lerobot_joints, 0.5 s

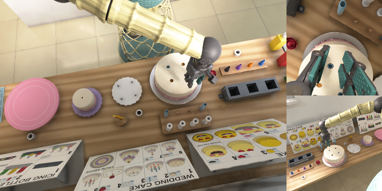R joints 121 16 57 92 -58 -69 54, 765 41 150, 0 0 -100, 12 -99 0, 31. Torso joints 544. Base. Camera 1046 -216 915, -33 3 -94, 25 97 -6
{"j1.pos": 121.2, "j2.pos": 16.3, "j3.pos": 56.6, "j4.pos": 91.7, "j5.pos": -58.4, "j6.pos": -68.9, "j7.pos": 53.6, "grip.pos": 27, "t1.pos": 544.3, "forward.pos": 0.0, "left.pos": 0.0, "turn_left.pos": 0.0}

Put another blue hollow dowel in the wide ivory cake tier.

{"j1.pos": 123.3, "j2.pos": 16.8, "j3.pos": 55.7, "j4.pos": 93.2, "j5.pos": -70.8, "j6.pos": -57.1, "j7.pos": 51.3, "grip.pos": 27, "t1.pos": 543.8, "forward.pos": 0.1, "left.pos": 0.0, "turn_left.pos": 0.0}
